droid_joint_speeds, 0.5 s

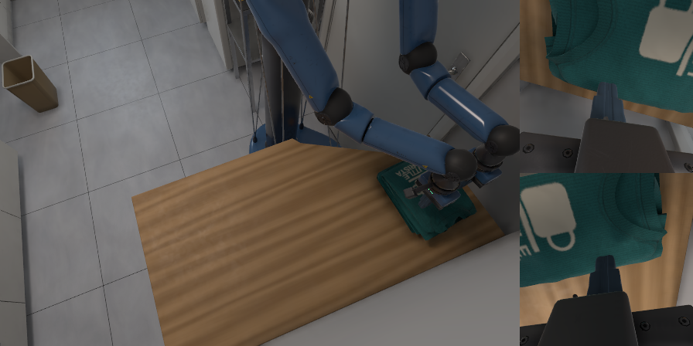R joints -25 30 66 0 -91 -60, 586 18 110, 9 5 -100, 99 -10 8, 0. L joints -8 25 76 -2 -95 -88, 599 153 109, 9 3 -100, -99 10 -9, 0. Torso joints 762. Base. Camera 615 -528 987, -39 20 -90, 53 85 -4

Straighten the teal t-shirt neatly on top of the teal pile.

[-0.04, -0.07, 0.12, 0.00, -0.05, 0.04, 1.00, -0.01, -0.10, 0.15, 0.00, -0.05, 0.01, 1.00, 0.000, 0.000, 0.000, 0.000]
